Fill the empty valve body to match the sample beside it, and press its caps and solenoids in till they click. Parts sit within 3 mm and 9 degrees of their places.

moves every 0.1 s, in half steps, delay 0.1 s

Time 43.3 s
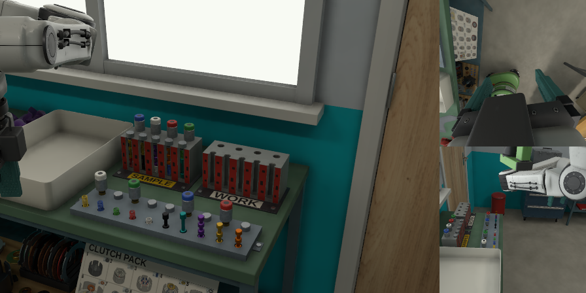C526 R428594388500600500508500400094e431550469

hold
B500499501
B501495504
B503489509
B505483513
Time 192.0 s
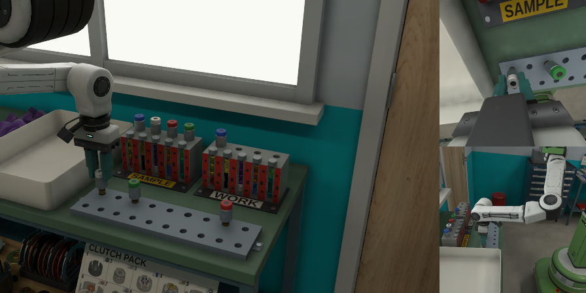C526 R433642501500600500593500463027e378563443

R527406506e496456529
R552410513e514460547
R575426520e534472560
R594446524e552482570
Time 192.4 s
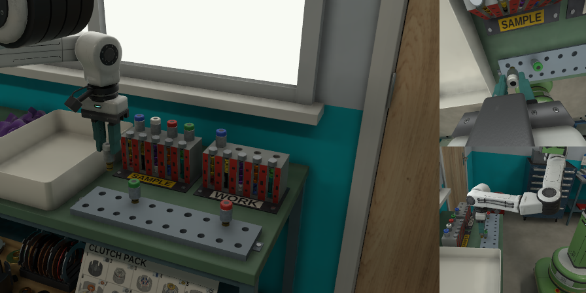C526 R440624503500600500593500463027e377555448

R602458525e562488572
R604464526e570490571
R604466526e576492567
R606466526e581488564
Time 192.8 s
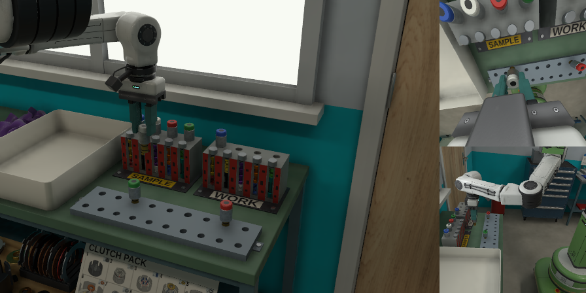C526 R461615508500600500593500463027e390552463

R606468526e585484559
R604468526e588482555
R604466524e589480549
R604464524e593478544
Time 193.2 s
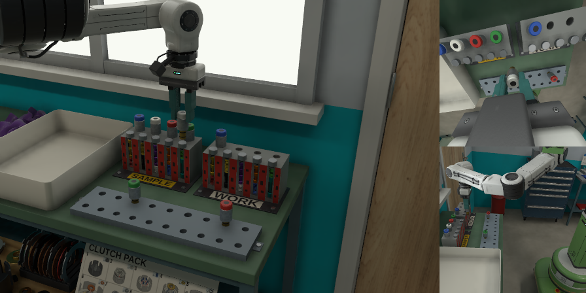C526 R484609514500600499593500463027e408549476

R604468526e598478539
R604482526e601486531
R600502525e602492523
R579536520
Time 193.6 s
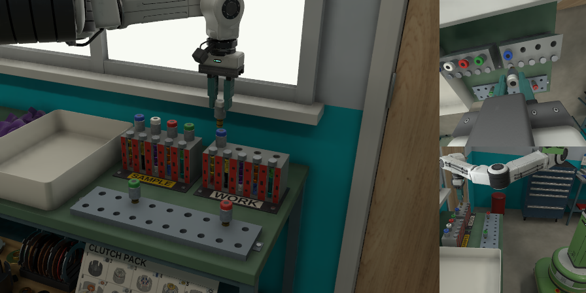C526 R506604519500600499593500463027e428544484

R552564513
R525568507
R506550501
R498530500
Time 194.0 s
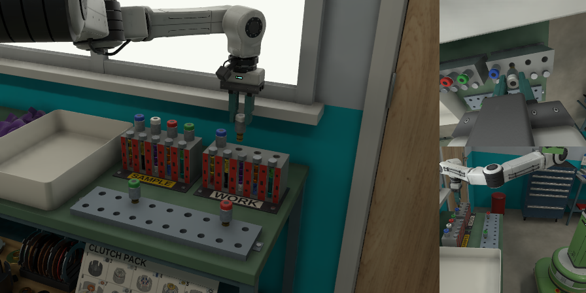C526 R516615522500600500593500463027e442549485

R498516500
hold
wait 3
R500502500
R498506500
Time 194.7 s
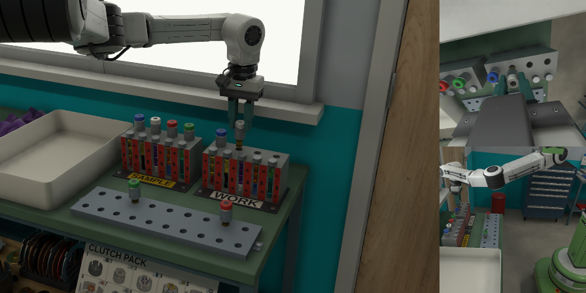C526 R516618522500600500593500463027e443551484

R498514498
R500520498
R500532498
R500540500e508512497
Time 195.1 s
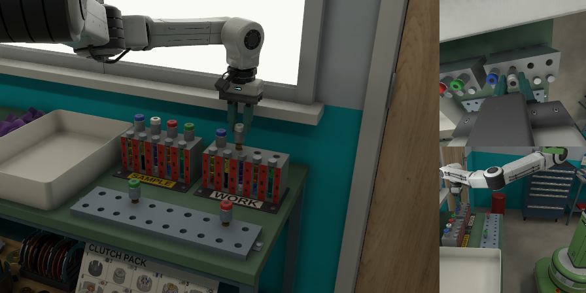C526 R515621522500600500593500463027e443552483

R500538500
R500530500
R500526498
hold
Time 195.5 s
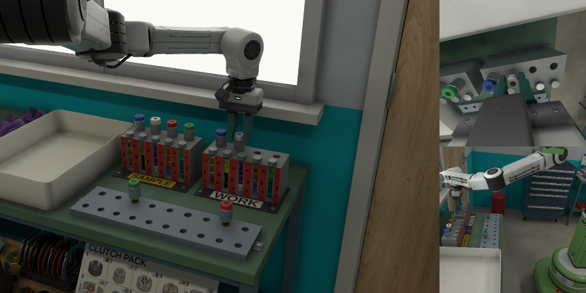C526 R515627522500600500593500463027e444554483

hold
R500514498
R500502498500500500510
R500500498500500500506
hold
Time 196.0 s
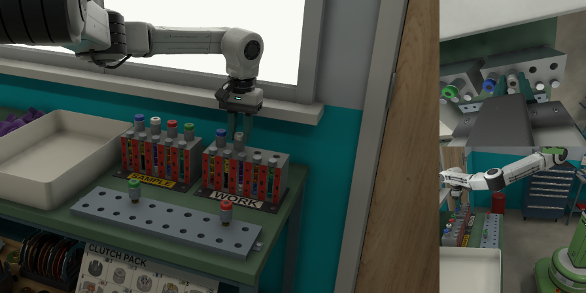C526 R515627522500600500593500463027e444554483

hold
R500494500
R500474500
R500450498
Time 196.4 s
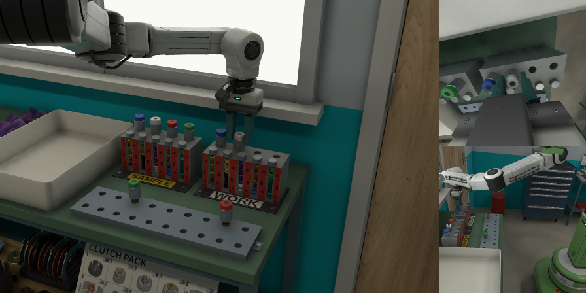C526 R515626522500600500593500463033e444554483

R497424490
R495412475500500500503e475460511
R491428445e463468507
R487462415
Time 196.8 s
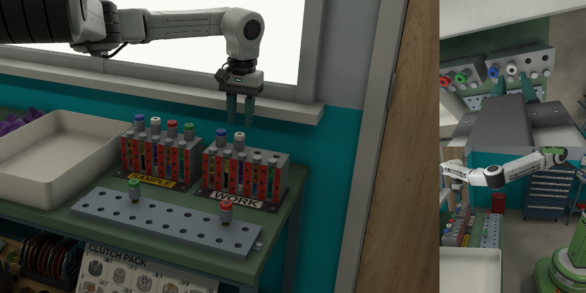C526 R515612519500600500593500463033e440548485

R483504401
R482536399
R483556401e471542480
R485560405e477542479
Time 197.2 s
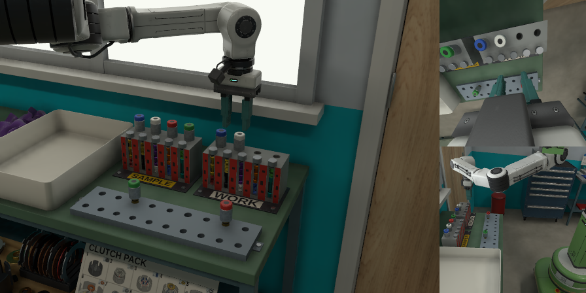C526 R512611501500600501593500463036e431551483

R485562407e481544476
R485564407e482546474
R487564417
R489564431
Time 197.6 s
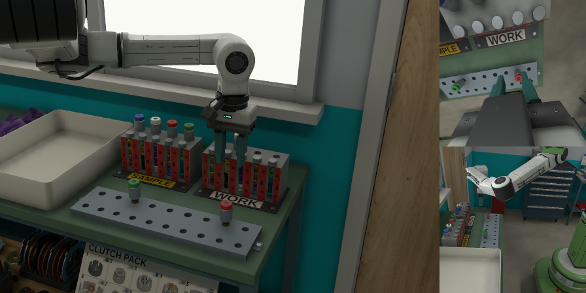C526 R509624481500600500593500463036e426560478

R492556457
R495544480
R499528496
R500516500
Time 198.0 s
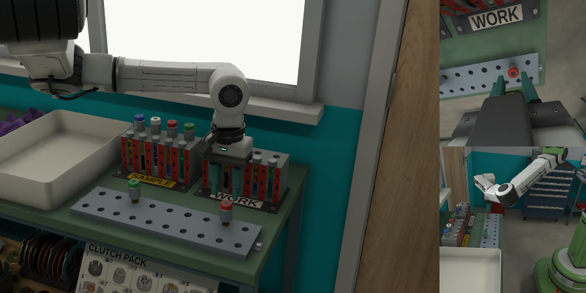C526 R507636471500600500593500463036e424568473

hold
hold
hold
hold
R502508500
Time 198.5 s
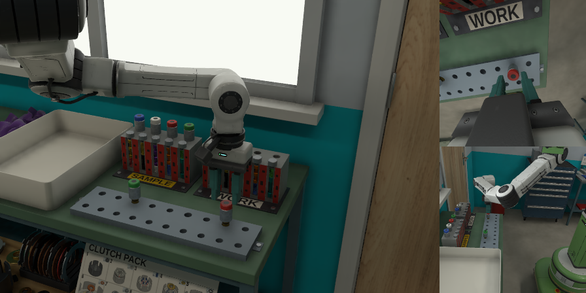C526 R507638471500600500593500463036e424569473

R502518500
R502530500
R500534500
R500524498
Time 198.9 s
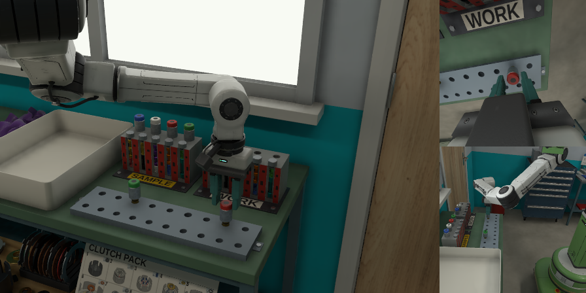C526 R507643471500600500593500463036e425570472

hold
hold
R500498500500500500480
Re503494506
hold
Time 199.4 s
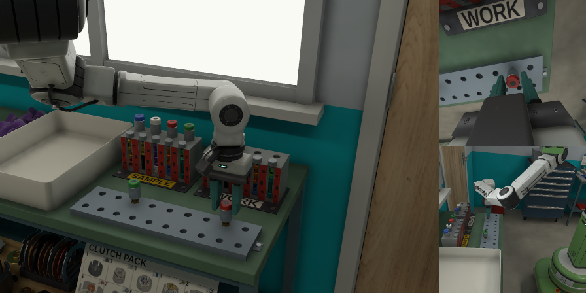C526 R507645471500600500593500463036e425572471

hold
hold
hold
R500496500
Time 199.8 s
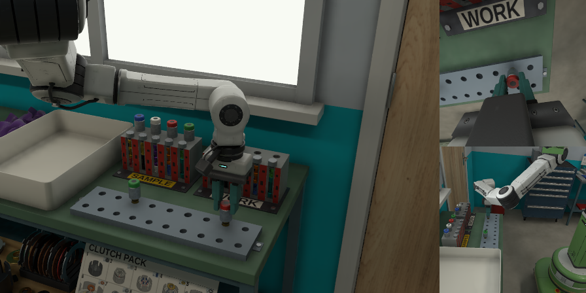C526 R507645471500600500593500463027e425571472

R500476500
R502452502
R505424507
R509404519e504454528
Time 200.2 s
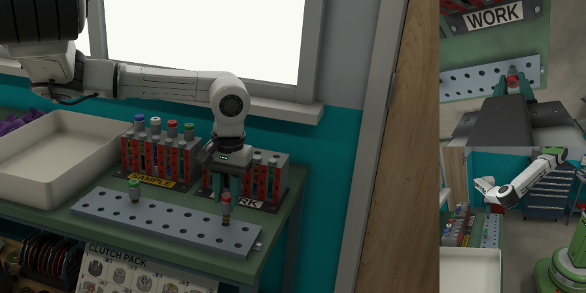C526 R507638471500600500593500463027e425569473

R515400538e514446532
R524410555e525446533
R532428574e534452530
R538442588e542456527
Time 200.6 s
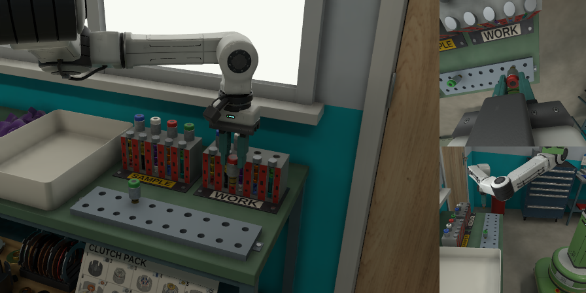C526 R512617483500600500593500463027e429557480

R541454593e550458524
R541462597
R542466599
R541476597
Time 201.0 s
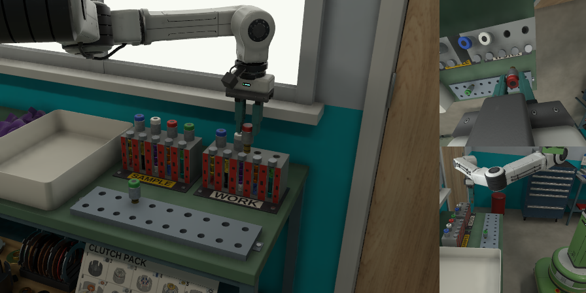C526 R520609500500600499593500463027e437551484

R536508584
R527542565
R515552538
R506546515e518512496
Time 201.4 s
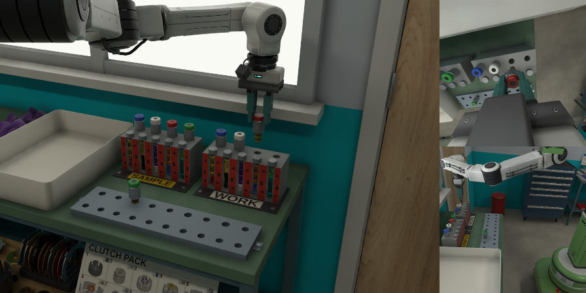C526 R527613516500600499593500463027e450548485

R500530502
R498516498
R498506498
hold
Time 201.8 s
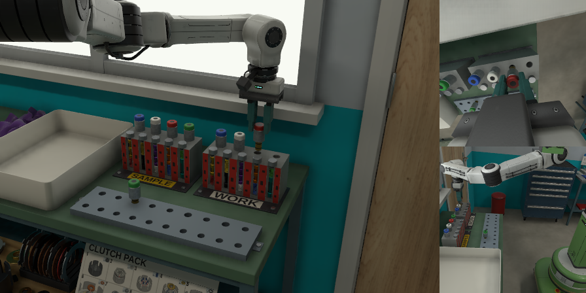C526 R527618517500600500593500463027e452550484

R500500500
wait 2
R500500500
R500504500
R500512498
